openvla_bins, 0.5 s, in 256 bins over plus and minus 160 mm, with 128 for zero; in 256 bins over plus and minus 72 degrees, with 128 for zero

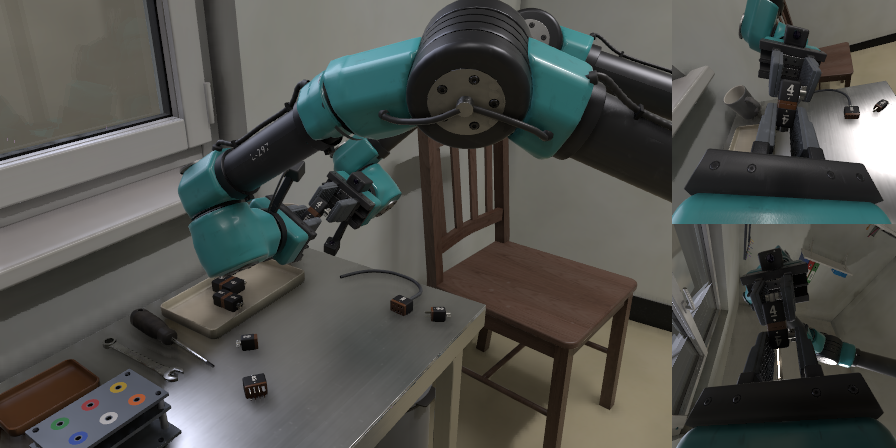R -13 -33 936, -45 14 -88, 73 63 -27, 28. L -51 -2 918, 46 -14 88, 73 63 -28, 20. Camera 1313, -3 -91 -41

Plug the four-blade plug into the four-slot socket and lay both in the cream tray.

128 128 129 128 128 128 124 128 128 128 128 128 128 0
